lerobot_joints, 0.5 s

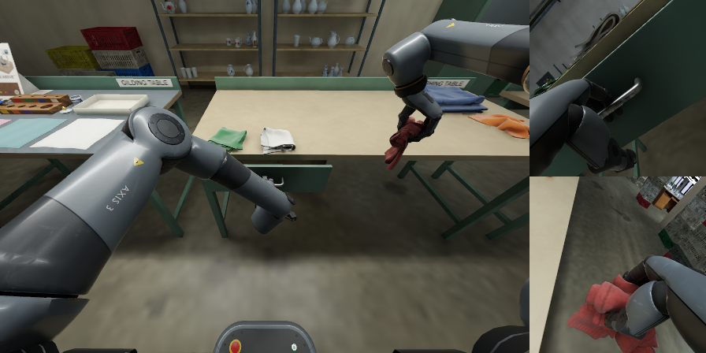R joints 110 64 -115 55 -91 105 -60, 611 -441 947, 6 -4 -100, -47 -88 1, 15, tips 17 30 124, 25 62 125, 6 61 125, -13 55 121. L joints 100 17 -121 91 -155 73 -44, 603 -12 670, 53 3 -85, -85 -4 -53, 53, tips 17 -12 123, 27 -81 125, 6 -82 125, -16 -82 121. Torso joints 481. Base. Head 0 45. Camera 132 0 1238, 71 0 -71, 0 -100 0
{"right_j1.pos": 109.9, "right_j2.pos": 64.4, "right_j3.pos": -115.0, "right_j4.pos": 54.6, "right_j5.pos": -90.6, "right_j6.pos": 104.7, "right_j7.pos": -60.4, "right_grip.pos": 15, "right_thumb_x.pos": 17.2, "right_thumb_y.pos": 30.3, "right_thumb_z.pos": 123.9, "right_index_x.pos": 24.9, "right_index_y.pos": 62.2, "right_index_z.pos": 125.2, "right_middle_x.pos": 5.6, "right_middle_y.pos": 60.7, "right_middle_z.pos": 125.1, "right_ring_x.pos": -13.3, "right_ring_y.pos": 54.9, "right_ring_z.pos": 121.0, "left_j1.pos": 99.6, "left_j2.pos": 17.1, "left_j3.pos": -121.3, "left_j4.pos": 91.3, "left_j5.pos": -155.2, "left_j6.pos": 72.6, "left_j7.pos": -44.4, "left_grip.pos": 56, "left_thumb_x.pos": 17.1, "left_thumb_y.pos": -11.9, "left_thumb_z.pos": 123.2, "left_index_x.pos": 26.7, "left_index_y.pos": -81.4, "left_index_z.pos": 124.6, "left_middle_x.pos": 5.6, "left_middle_y.pos": -82.2, "left_middle_z.pos": 124.5, "left_ring_x.pos": -15.8, "left_ring_y.pos": -82.3, "left_ring_z.pos": 120.9, "t1.pos": 480.6, "forward.pos": 0.0, "left.pos": 0.0, "turn_left.pos": 0.0, "pan.pos": 0.1, "tilt.pos": 45.1}

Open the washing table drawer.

{"right_j1.pos": 109.9, "right_j2.pos": 64.4, "right_j3.pos": -115.0, "right_j4.pos": 54.5, "right_j5.pos": -90.7, "right_j6.pos": 104.7, "right_j7.pos": -60.5, "right_grip.pos": 0, "right_thumb_x.pos": 16.5, "right_thumb_y.pos": 33.8, "right_thumb_z.pos": 123.1, "right_index_x.pos": 24.8, "right_index_y.pos": 59.1, "right_index_z.pos": 124.1, "right_middle_x.pos": 5.6, "right_middle_y.pos": 59.0, "right_middle_z.pos": 124.3, "right_ring_x.pos": -13.4, "right_ring_y.pos": 54.2, "right_ring_z.pos": 120.6, "left_j1.pos": 100.3, "left_j2.pos": 17.0, "left_j3.pos": -121.0, "left_j4.pos": 96.6, "left_j5.pos": -154.6, "left_j6.pos": 76.9, "left_j7.pos": -42.5, "left_grip.pos": 54, "left_thumb_x.pos": 17.0, "left_thumb_y.pos": -11.9, "left_thumb_z.pos": 123.2, "left_index_x.pos": 26.9, "left_index_y.pos": -79.0, "left_index_z.pos": 124.7, "left_middle_x.pos": 5.6, "left_middle_y.pos": -82.6, "left_middle_z.pos": 124.5, "left_ring_x.pos": -15.7, "left_ring_y.pos": -82.1, "left_ring_z.pos": 120.9, "t1.pos": 480.5, "forward.pos": 0.1, "left.pos": 0.0, "turn_left.pos": 0.0, "pan.pos": 0.1, "tilt.pos": 45.0}
